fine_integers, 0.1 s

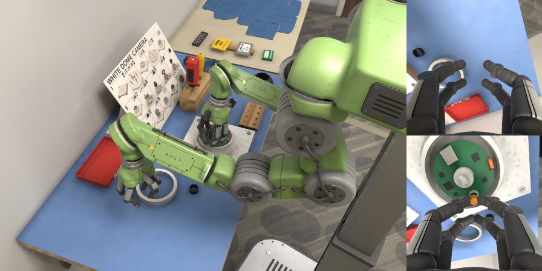R 424 -12 110, 2 20 -98, -99 17 1, 8, tips 18 -12 146, 18 12 147, -18 6 146, -18 -6 145. L 435 326 169, 0 0 -100, 26 97 0, 27, tips 19 22 147, 18 -22 146, -18 -21 146, -18 22 147. Base. Camera -39 723 1042, 38 -57 -72, -82 -57 2
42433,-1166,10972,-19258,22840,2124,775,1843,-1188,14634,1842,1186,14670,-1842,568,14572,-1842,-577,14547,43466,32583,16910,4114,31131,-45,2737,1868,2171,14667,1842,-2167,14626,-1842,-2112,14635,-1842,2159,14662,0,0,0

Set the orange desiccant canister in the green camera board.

42476,-1185,10721,-19254,22845,2106,0,1843,-329,14257,1842,-199,14081,-1842,-504,14073,-1842,497,14045,43467,32617,16895,4115,31131,-55,2749,1866,2250,14645,1842,-2158,14631,-1842,-2072,14636,-1842,2135,14663,4,17,2
